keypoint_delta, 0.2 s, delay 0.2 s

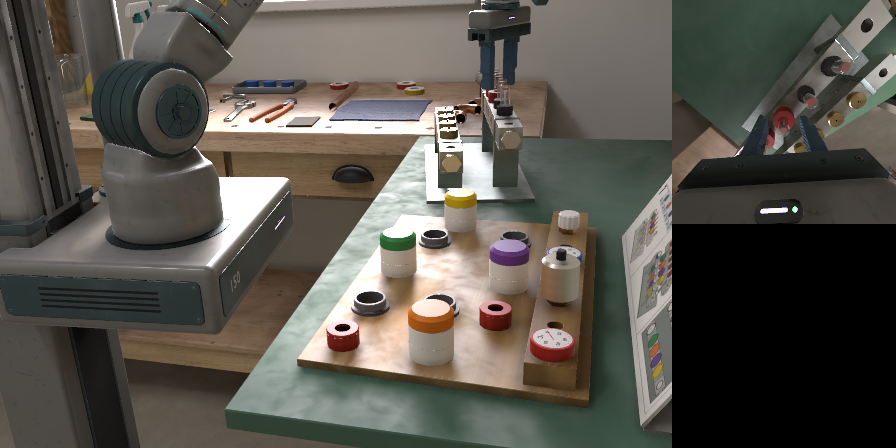R 270 238 1261, 0 100 0, -77 0 -63, 45. Base. Camera 397, -2 36 93, 100 6 0

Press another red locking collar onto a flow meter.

R486460435498500502502500498 B500500500
